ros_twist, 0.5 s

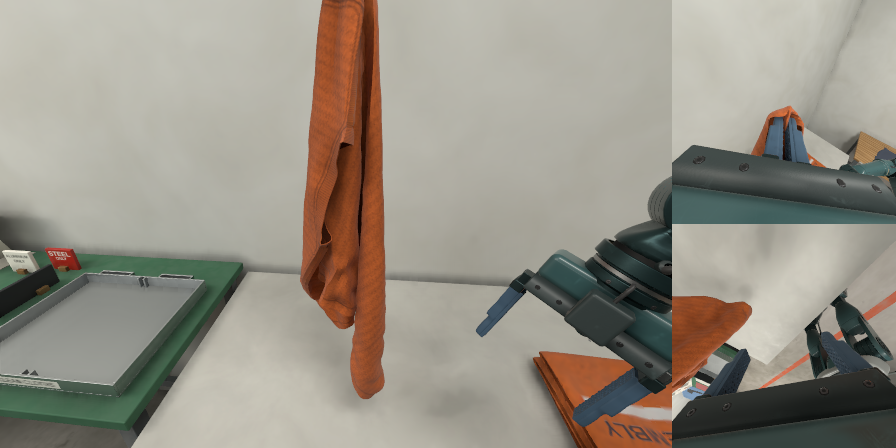R 353 -191 1148, 3 37 -93, -69 -66 -29, 100. L 523 33 1621, 58 -80 -14, -81 -59 0, 5. Base. Head 5 25. Camera 121 8 1420, 90 8 -42, 9 -100 0

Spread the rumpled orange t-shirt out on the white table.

right_twist: {linear: {x: 0.004, y: 0.033, z: -0.042}, angular: {x: 0.29, y: 0.09, z: -0.58}}
right_gripper: {position: 0.097}
left_twist: {linear: {x: 0.003, y: 0.004, z: 0.003}, angular: {x: -0.02, y: -0.01, z: 0.23}}
left_gripper: {position: 0.000}
cmd_vel: {linear: {x: 0.000, y: 0.000}, angular: {z: 0.000}}
head: {pan: 0.00, tilt: 0.00}
